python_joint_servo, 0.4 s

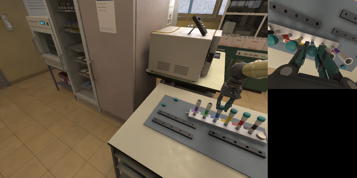R joints 139 42 18 96 -54 -59 43, 763 -441 170, 1 -1 -100, 38 92 0, 29. Torso joints 655. Base. Camera 136 12 672, 82 11 -56, 13 -99 0
arm.servo_j([2.427, 0.732, 0.322, 1.668, -0.937, -1.023, 0.756])
arm.gripper.move(0.029)
torso.move(0.655)
base.move(0.000, 0.000, 0.000)

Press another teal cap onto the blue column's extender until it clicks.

arm.servo_j([2.416, 0.734, 0.320, 1.666, -0.937, -1.016, 0.751])
arm.gripper.move(0.019)
torso.move(0.654)
